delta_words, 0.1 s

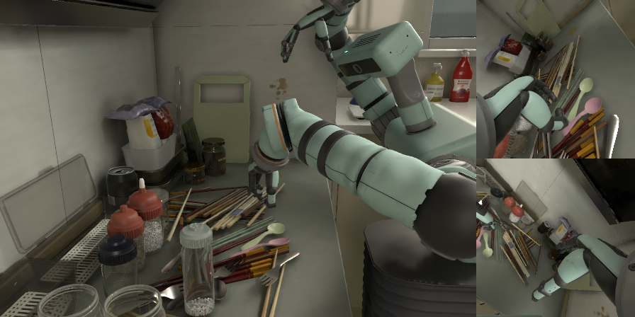R 156 56 946, 0 100 0, -99 0 14, 81, tips 13 -10 103, 18 89 104, 3 90 105. L 42 319 729, 0 100 0, 43 -1 -90, 8, tips 14 -24 89, 15 -52 90, 5 -37 62. Camera 417, 0 29 96, 100 2 0

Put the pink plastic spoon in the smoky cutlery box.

R right 0 L down 23 tipaway 0 open 3t500501501i499496501m501500501
